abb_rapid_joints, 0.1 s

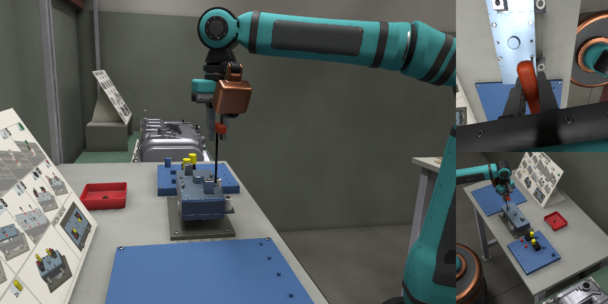R joints 5 -12 98 0 94 -121, 530 -40 1090, 0 0 -100, -90 -43 0, 17. Camera 450 753 1241, 7 -97 -23, -100 -8 3
MoveAbsJ [5.0,-11.6,97.6,0.1,93.7,-120.6], vmax, fine, tool0;
g_MoveTo 17.3;

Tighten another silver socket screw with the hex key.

MoveAbsJ [4.9,-11.6,97.7,0.0,93.8,-136.9], vmax, fine, tool0;
g_MoveTo 0.0;
